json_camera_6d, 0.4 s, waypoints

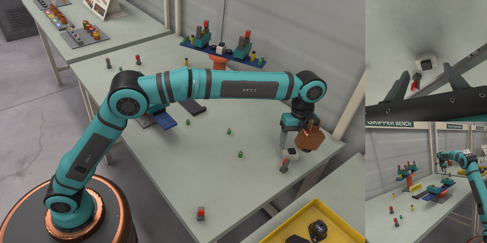R 391 81 977, 1 85 53, 100 -5 6, 72. Base. Camera 787, 0 -74 -67
{"arm": {"position": [0.391, 0.081, 0.977], "rotation": [-0.075, -0.532, 0.843, 0.997, -0.052, 0.056], "gripper": 0.072}, "base": [0.000, 0.000, 0.000]}

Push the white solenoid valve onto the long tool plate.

{"arm": {"position": [0.393, 0.117, 1.006], "rotation": [-0.075, -0.532, 0.843, 0.997, -0.051, 0.056], "gripper": 0.072}, "base": [0.000, 0.000, 0.000]}
